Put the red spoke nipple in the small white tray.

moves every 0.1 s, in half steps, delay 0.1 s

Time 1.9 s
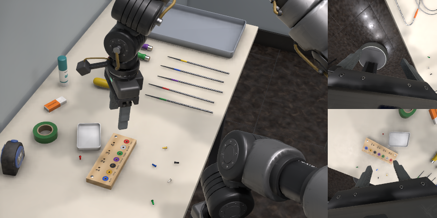C542 R484717469491600497469500595046e529615508 L537718377500600500457500590110e571619333

R417570489495526521500
R430578490495526521500
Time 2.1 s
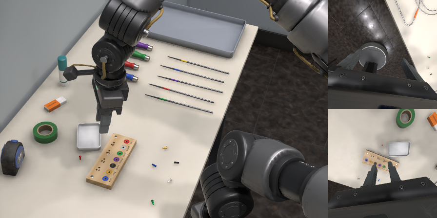C542 R476724468484599497478500598020e525620505 L537718377500600500457500590110e571618333

R448580492495522518500
R465574495498516514500
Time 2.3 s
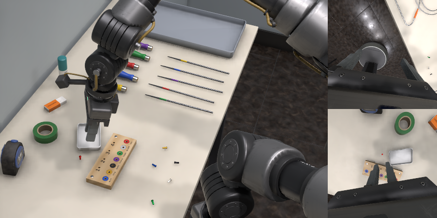C542 R470732468478598497486500599020e522626503 L537718377500600500457500590110e571618333

R480556499499510508500
R490540500
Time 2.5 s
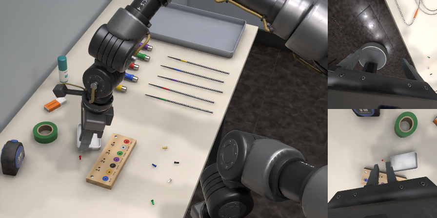C542 R468738468475597498490500599020e519630501 L537718377500600500457500590110e571619333

R497522500
hold
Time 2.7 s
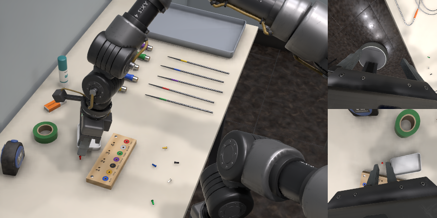C542 R467741468475597498490500600020e519632500 L537718377500600500457500590110e571619333

hold
R502500499
hold
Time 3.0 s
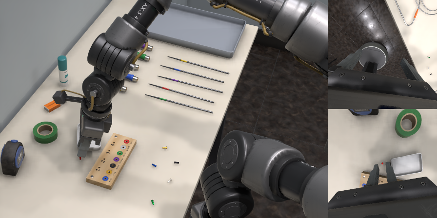C542 R467741467474597497490500600020e519632500 L537718377500600500457500590110e571619333

hold
R502500499
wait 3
R497512500
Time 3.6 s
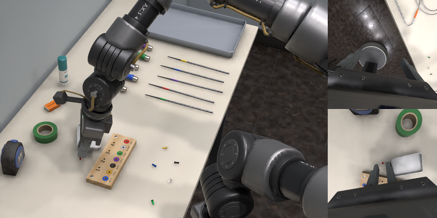C542 R467741467474597497490500600020e519632500 L537718377500600500457500590110e571619333

R493524500
R492528499e487506475
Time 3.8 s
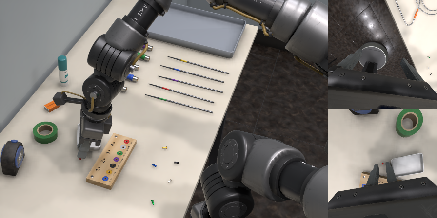C542 R467743467474597497490500600020e518632500 L537718377500600500457500590110e571619333

R492524499e488492465
R494514499e490488468
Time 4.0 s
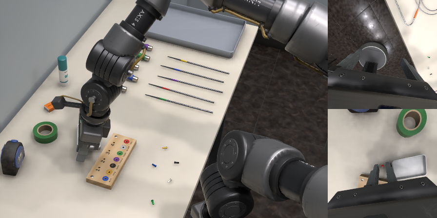C542 R466746467475597497490500600020e517634498 L537718377500600500457500590110e571618333

R500508500e495494482
R500502500e497498492
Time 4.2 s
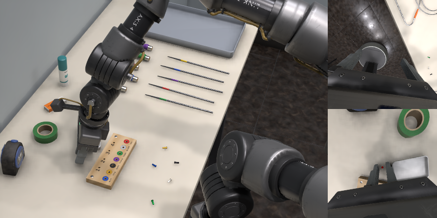C542 R465747467474597497490500600020e516632493 L537718377500600500457500590110e571618333

R501502502e499502498
hold
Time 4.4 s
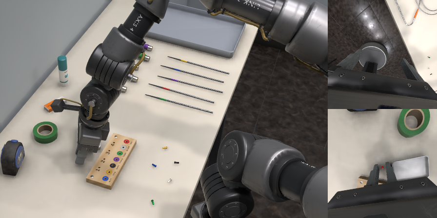C542 R466748467474597497490500600020e516632493 L537718377500600500457500590110e571618333

R500500500500500500480
hold
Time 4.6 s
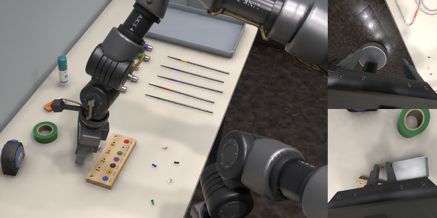C542 R465748467474597497490500600020e516632493 L537718377500600500457500590110e571618333

hold
hold
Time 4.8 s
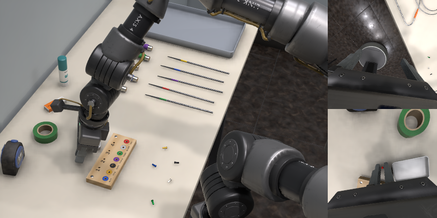C542 R465748467474597497490500600005e516632493 L537718377500600500457500590110e571618333

hold
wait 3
R502488496
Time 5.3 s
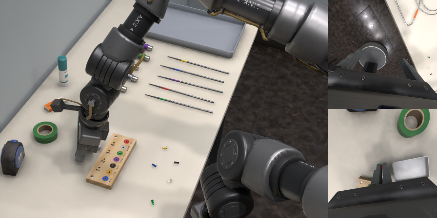C542 R465748467474597497490500600005e516632493 L537718377500600500457500590110e571618333

R503474493
R504456502
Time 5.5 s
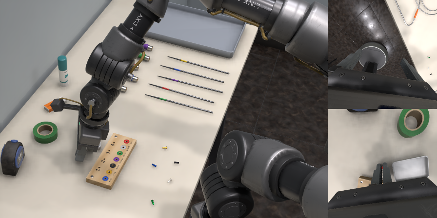C542 R466745467474597497490500600005e516631494 L537718377500600500457500590110e571618333

R506446520
R512450552
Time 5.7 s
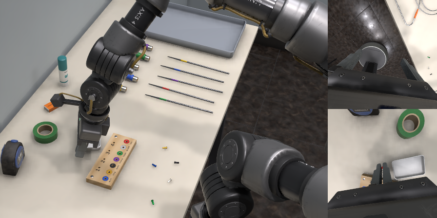C542 R466740468474597497490500600005e518627496 L537718377500600500457500590110e571618333

R515466577
R516496579500500500500
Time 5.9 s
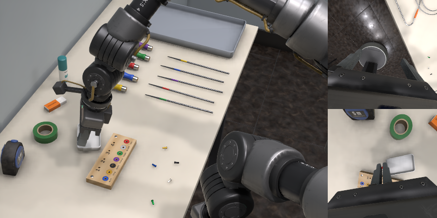C542 R468736476474597497490500600005e522625503 L537718377500600500457500590110e571618333

R512520562
R507532539
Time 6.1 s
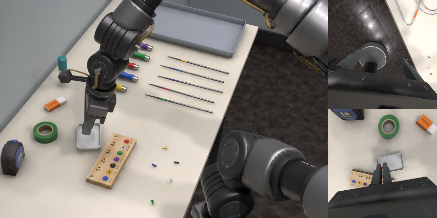C542 R469737481474597497490501600005e524625506 L537718377500600500457500590110e571618333

R502528520
R502516506
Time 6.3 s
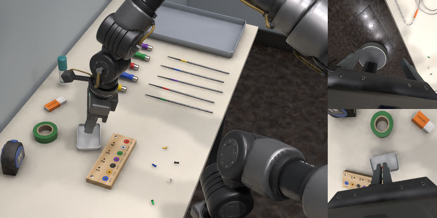C542 R470741485474597497490500600005e524628509 L537718377500600500457500590110e571618333

hold
hold
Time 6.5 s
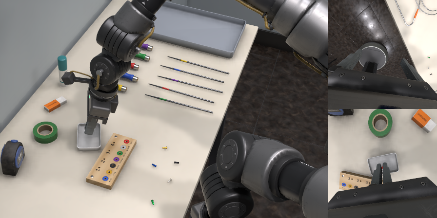C542 R470742485474597497490500600005e524629509 L537718377500600500457500590110e571618333

hold
hold
R500510500
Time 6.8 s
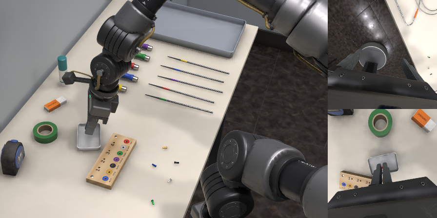C542 R470742485474597497490500600005e524629509 L537718377500600500457500590110e571618333

R500518500
R500522500
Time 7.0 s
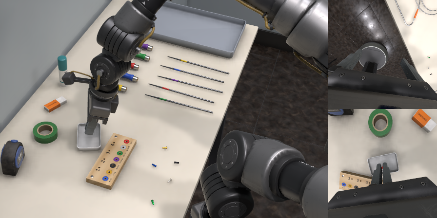C542 R470743485474597497490500600005e524630509 L537718377500600500457500590110e571618333

R499518498
R500514500
